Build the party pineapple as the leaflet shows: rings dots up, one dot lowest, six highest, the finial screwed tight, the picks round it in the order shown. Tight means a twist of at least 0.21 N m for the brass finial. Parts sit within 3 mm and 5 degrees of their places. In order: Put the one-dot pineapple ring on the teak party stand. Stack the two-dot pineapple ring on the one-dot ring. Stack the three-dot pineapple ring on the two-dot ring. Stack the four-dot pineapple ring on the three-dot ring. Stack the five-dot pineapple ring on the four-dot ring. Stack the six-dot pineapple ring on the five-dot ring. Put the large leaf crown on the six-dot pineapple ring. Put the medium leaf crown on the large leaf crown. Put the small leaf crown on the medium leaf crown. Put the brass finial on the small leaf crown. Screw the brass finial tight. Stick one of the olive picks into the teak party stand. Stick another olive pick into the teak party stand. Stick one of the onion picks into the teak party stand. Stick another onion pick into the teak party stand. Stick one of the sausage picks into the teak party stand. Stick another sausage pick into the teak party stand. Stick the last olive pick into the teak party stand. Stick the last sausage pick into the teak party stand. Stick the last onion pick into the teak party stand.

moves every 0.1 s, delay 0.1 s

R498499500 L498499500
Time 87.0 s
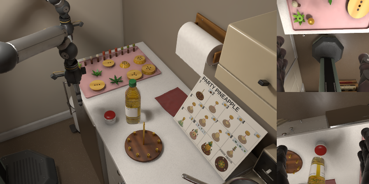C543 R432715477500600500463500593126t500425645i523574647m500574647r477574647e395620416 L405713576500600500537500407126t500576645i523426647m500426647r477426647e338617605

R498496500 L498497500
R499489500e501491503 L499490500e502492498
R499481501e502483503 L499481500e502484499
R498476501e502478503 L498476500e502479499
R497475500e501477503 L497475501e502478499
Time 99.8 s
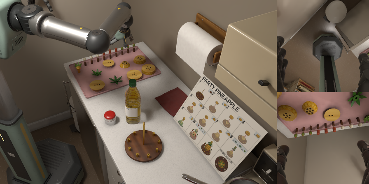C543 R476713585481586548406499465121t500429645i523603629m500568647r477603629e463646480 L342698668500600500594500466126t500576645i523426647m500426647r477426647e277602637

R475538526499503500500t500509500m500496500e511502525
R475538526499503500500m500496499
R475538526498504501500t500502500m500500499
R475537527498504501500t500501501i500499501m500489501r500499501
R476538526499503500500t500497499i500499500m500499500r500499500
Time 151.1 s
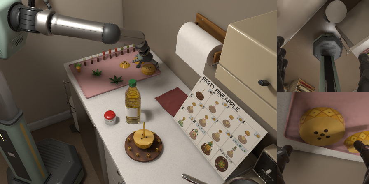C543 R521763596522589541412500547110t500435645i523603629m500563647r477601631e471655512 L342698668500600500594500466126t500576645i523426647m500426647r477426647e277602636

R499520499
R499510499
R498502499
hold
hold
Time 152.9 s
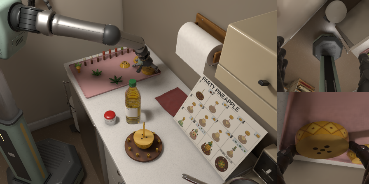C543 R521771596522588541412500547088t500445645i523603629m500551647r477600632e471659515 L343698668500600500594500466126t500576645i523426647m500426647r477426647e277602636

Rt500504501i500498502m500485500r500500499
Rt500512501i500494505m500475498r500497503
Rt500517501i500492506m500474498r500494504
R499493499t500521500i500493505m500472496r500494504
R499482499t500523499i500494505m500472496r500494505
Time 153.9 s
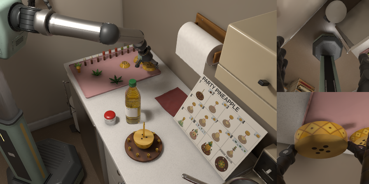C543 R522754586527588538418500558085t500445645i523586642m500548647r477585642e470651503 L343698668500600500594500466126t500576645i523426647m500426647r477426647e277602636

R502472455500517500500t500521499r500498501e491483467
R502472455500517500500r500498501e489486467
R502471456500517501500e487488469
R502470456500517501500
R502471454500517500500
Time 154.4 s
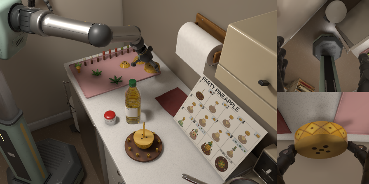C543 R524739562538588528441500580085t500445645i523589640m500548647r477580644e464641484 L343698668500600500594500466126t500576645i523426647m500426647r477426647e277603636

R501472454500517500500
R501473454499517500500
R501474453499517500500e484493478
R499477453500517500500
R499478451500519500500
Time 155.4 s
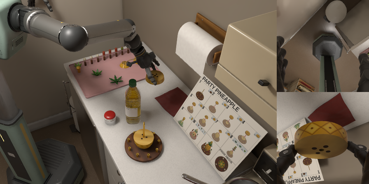C543 R525715509547588498504500600085t500445645i523589640m500548647r477580645e444628458 L342698668500600500594500466126t500576645i523426647m500426647r477426647e277603636

R494490448499520500500
R492493449499520500500
R492495449500520500500
R491497448500520500500e488498492
R490498447500520500500e488499492
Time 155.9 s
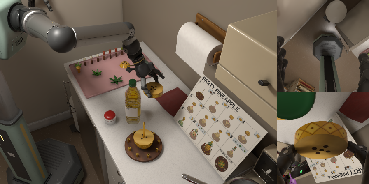C543 R522711484544588483537500593085t500445645i523589640m500548647r477580645e435625452 L343698668500600500594500466126t500576645i523426647m500426647r477426647e277603636

R490499448500519500500e491500494
R490500447499520500500e492499495
R490500449499519500500e495500497
R490501449500519500500
R491504454500518500500
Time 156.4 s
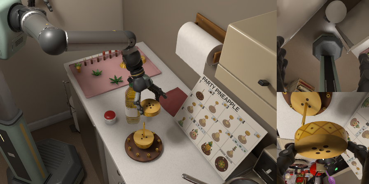C543 R517712455534588468569500573085t500445645i523589640m500548647r477580645e429625448 L343698668500600500594500466126t500576645i523426647m500426647r477426647e278603636

R493509464500514500500
R496515481500507500500
R498514494
hold
hold
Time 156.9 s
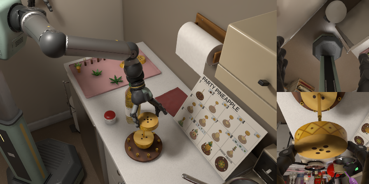C543 R515718440527588462582500558085t500445645i523589640m500548647r477580645e429627447 L343698668500600500594500466126t500576645i523426647m500426647r477426647e278603636

R497498499
hold
R498500500
R497501502
R496502504
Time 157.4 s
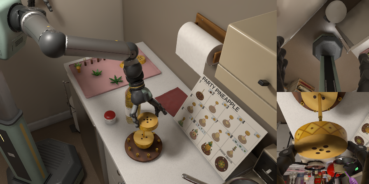C543 R515718440527588462582500558085t500445645i523589640m500548647r477580645e429628447 L342698668500600500594500466126t500576645i523426647m500426647r477426647e278603636

R493502506
R492503509
R491503509
R493502507
R494502505
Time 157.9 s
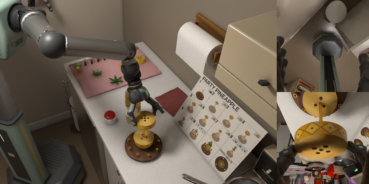C543 R512720444527588462582500558085t500445645i523589640m500548647r477580645e428628447 L342698668500600500594500466126t500576645i523426647m500426647r477426647e278603636

R496503503
R498503501
R499504500
R499507499
R498509499
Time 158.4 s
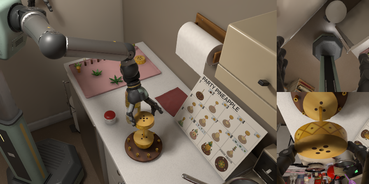C543 R511723445527588462582500558085t500445645i523589640m500548647r477580645e429629447 L343698668500600500594500466126t500576645i523426647m500426647r477426647e278603636

R498509499
R499507499
R498507499e502506500
R498508500e503508500
R498513500
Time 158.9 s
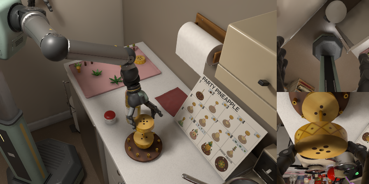C543 R511727445527588462582500558085t500446645i523589640m500548647r477580645e430631447 L343698668500600500594500466126t500576645i523426647m500426647r477426647e278603636

R498521499
R498530499
R498535500
R498535500
R498529499
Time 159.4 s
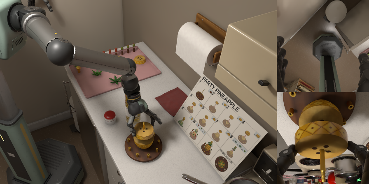C543 R511743445527588462582500558085t500446645i523589640m500548647r477580645e433637448 L343698668500600500594500466126t500576645i523426647m500426647r477426647e278603637

R498520500
R498511500
R498504500
hold
hold
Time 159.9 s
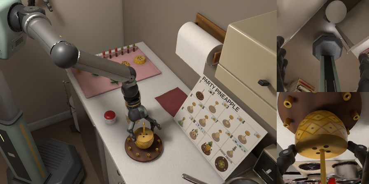C543 R511751445527588462582500558085t500446645i523589640m500548647r477580645e436641450 L342698668500600500594500466126t500576645i523426647m500426647r477426647e277603637

hold
Rt500510500m500484499
Rt500501500m500500501
Rt500499500m500501500
hold
Rt500499500m500499500
Rt500499500m500499500
Rt500495500i500501499m500504500r500501499
Rt500492500i500507495m500509500r500512493
Rt500490500i500509493m500513500r500514492
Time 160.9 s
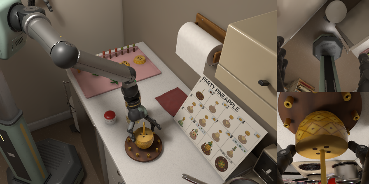C543 R511751445527588462582500558091t500443645i523589640m500552647r477580645e436641450 L343698668500600500594500466126t500576645i523426647m500426647r477426647e278603636

Rt500493500i500508494m500509500r500515491
Rt500497500i500504497r500511492
Ri500504497
R496493501i500504497e497501497
R490483504i500504496r500504496
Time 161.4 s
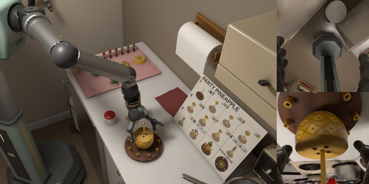C543 R511751445527588462582500558111t500435645i523596635m500563647r477599633e436641450 L343698668500600500594500466126t500576645i523426647m500426647r477426647e278603636

R480475508i500504496
R467471512r500503497
R469476512i500506495r500504496
R483488506r500504496
hold
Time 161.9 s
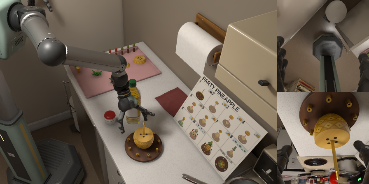C543 R499739450528588462581500558111t500435645i523598633m500563647r477599632e427635444 L342698668500600500594500466126t500576645i523426647m500426647r477426647e278602637

hold
R501500499
hold
hold
R496498500
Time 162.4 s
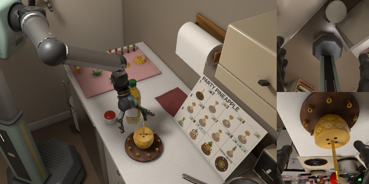C543 R499739450527588462582500558111t500435645i523602630m500563647r477599633e427634444 L343698668500600500594500466126t500576645i523426647m500426647r477426647e278602637

R497499499
hold
hold
hold
R477498502498500498500t500502500m500499500r500504497e491490497
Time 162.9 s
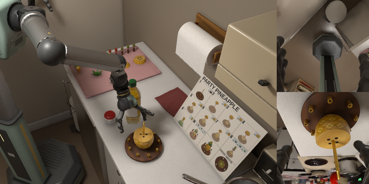C543 R499739450527588462582500558111t500435645i523602630m500563647r477599633e426634444 L342698668500600500594500466126t500576645i523426647m500426647r477426647e278602637

R454499504495500495500t500506500m500496500e487473498
R443504500493500493500t500509500m500492500e495464505
R445511497493500492500t500511500m500490500e508469512
R448517503493498493500t500509500m500489500e523478519
R454517513494496495500m500489500e540491528
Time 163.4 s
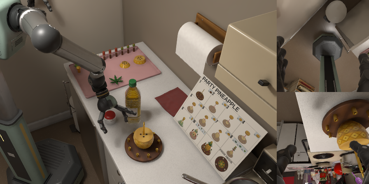C543 R475742451537580453581497558093t500444645i523602630m500555647r477602629e424622446 L342698668500600500594500466126t500576645i523426647m500426647r477426647e278603636

R462515527495492499500t500505500m500489500e545504530
R472512540498490502500t500506500m500489500
R482508548500489504500t500508500m500489500
R489505551501488505500t500509500m500488500
R494504552501487506500t500509500m500488500
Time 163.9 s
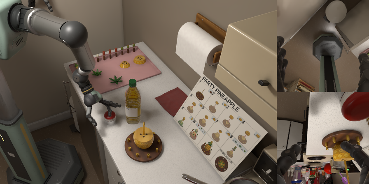C543 R460749470544579456570500571068t500452645i523602630m500538647r477602629e444626459 L343698668500600500594500466126t500576645i523426647m500426647r477426647e278603636

R498504553501488507500t500508500m500488500e529527530
R501503552502488508500t500508500m500494500e524524526
R503502552502488507500t500510500m500494500e522516531
R503501551502488507500t500511500m500496500e519514529
R503501553502488508500t500512500e514513526
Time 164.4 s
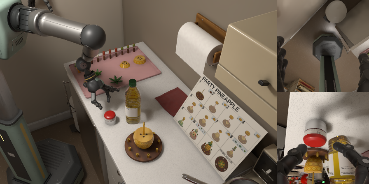C543 R460751500541586470551506586043t500464645i523602630m500525647r477602629e459638475 L343698668500600500594500466126t500576645i523426647m500426647r477426647e278603636

R504500553503487507500t500502500m500495499
R504500552503487506500t500509498i500498502m500484495r500497502
R503500552503486506500t500502500i500500499m500500499r500500499
R503499553503486506500t500502500m500502501r500501499
R503498553503485506500t500502500i500502498m500508502
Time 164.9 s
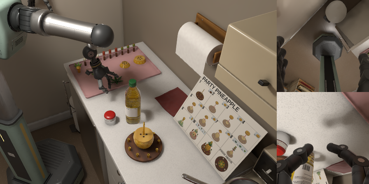C543 R462752530535592483527507596025t500474645i523600631m500517645r477601630e466644488 L342698668500600500594500466126t500576645i523426647m500426647r477426647e278602636

R503497553503483505500i500502498
R502495554503482504500t500502500
R502494553503481503500
R501491552504478501500
R499489552504475500500i500503498
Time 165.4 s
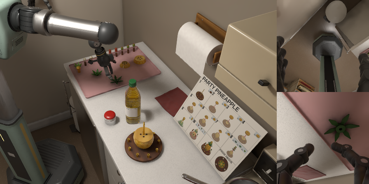C543 R464751559530595499494504600029t500475645i523598633m500522646r477603629e470648500 L343698668500600500594500466126t500576645i523426647m500426647r477426647e277602636

R497487551504473498500
R494485551504474497500i500504496
R490486550502477498500e503503531
R486489551501481499500i500502498e503503539
R483491552499485501500e501503548
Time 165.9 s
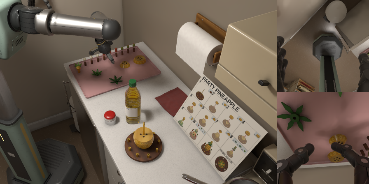C543 R461744588529594517449499586029t500475645i523602629m500522646r477603629e472650512 L342698668500600500594500466126t500576645i523426647m500426647r477426647e277602636

R479494549498489503500e497503552
R476494549497492504500
R475496547496495505500e491501556
R475501546496496505500e487497557
R478507539496496504500e486492550
